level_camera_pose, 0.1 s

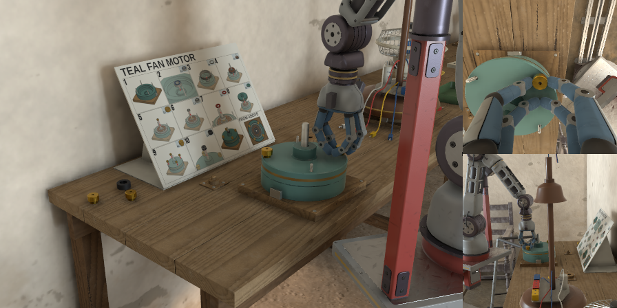R 230 422 1070, 0 100 0, 77 1 -64, 20, tips 19 -18 147, 18 19 147, -18 7 143, -18 -7 143. Base. Camera 530, 0 38 93, 100 0 0
R557606517500600500577501436020t500500500i500500500m500500500r500500500 B500500500

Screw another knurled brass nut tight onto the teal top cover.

R558605517500600501589500455020t500499499i500500499m500499499r500500499
